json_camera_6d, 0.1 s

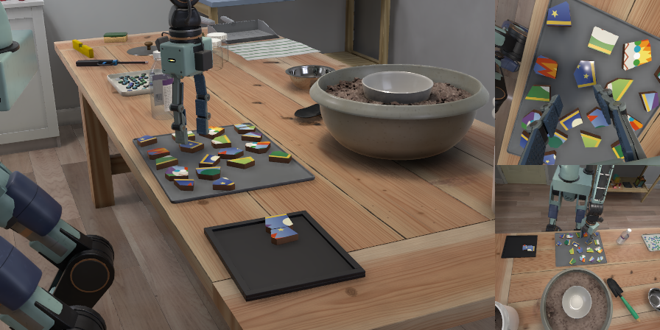R -114 -74 1428, 4 93 36, 54 -32 78, 58. Base. Camera 510, -3 -93 -37
{"arm": {"position": [-0.114, -0.074, 1.428], "rotation": [-0.839, -0.167, 0.518, 0.543, -0.321, 0.776], "gripper": 0.058}, "base": [0.000, 0.000, 0.000]}

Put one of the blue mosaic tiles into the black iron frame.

{"arm": {"position": [-0.124, -0.076, 1.457], "rotation": [-0.802, -0.189, 0.566, 0.596, -0.313, 0.739], "gripper": 0.058}, "base": [0.000, 0.000, 0.000]}
